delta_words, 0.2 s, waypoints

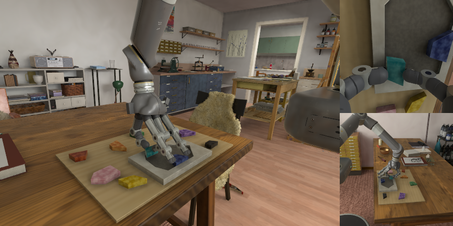R -48 264 525, 14 98 -13, 72 -19 -67, 21, tips 0 -25 158, 30 114 166, 0 20 161, -30 114 166. Camera 1070, 1 27 96, 100 -4 0

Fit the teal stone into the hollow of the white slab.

R down 8 tipaway 0 close 14t500502499i500503498m500496498r500503498
